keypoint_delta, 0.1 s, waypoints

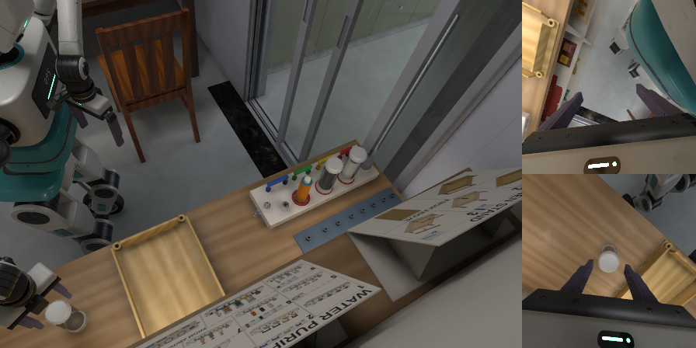R -427 979 187, 0 100 0, 55 0 84, 74. L -412 936 702, 0 100 0, -89 1 46, 128. Base. Camera 1164, 8 85 52, 100 -9 0

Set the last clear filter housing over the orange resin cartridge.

R499502500502500498496500503 L500500500501499502500499498 B500500500
